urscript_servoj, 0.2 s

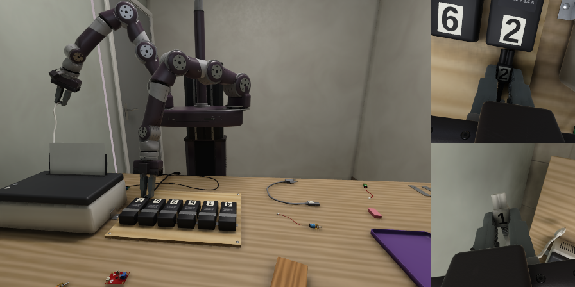R joints 63 16 -5 123 -38 24 132, 207 -593 361, -2 -50 -87, -31 83 -47, 18. L joints -47 71 -2 93 117 -14 -72, 414 -129 35, 29 0 -96, -1 -100 0, 18. Torso joints 776. Base. Camera 1074 202 396, -96 -11 -24, -11 99 -2
servoj([1.0935, 0.2831, -0.0833, 2.1454, -0.6669, 0.4127, 2.3043]) # right
rq_move(206) # right
servoj([-0.8286, 1.2353, -0.0333, 1.6244, 2.0429, -0.2361, -1.2582]) # left
rq_move(206) # left
set_torso([0.776])
set_base([0.000, 0.000, 0.0000])

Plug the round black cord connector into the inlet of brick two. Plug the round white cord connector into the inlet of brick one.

servoj([1.0937, 0.2826, -0.0834, 2.1459, -0.6651, 0.4119, 2.3030]) # right
rq_move(255) # right
servoj([-0.8141, 1.2528, -0.0553, 1.6119, 2.0947, -0.2393, -1.3255]) # left
rq_move(255) # left
set_base([0.000, 0.000, 0.0004])
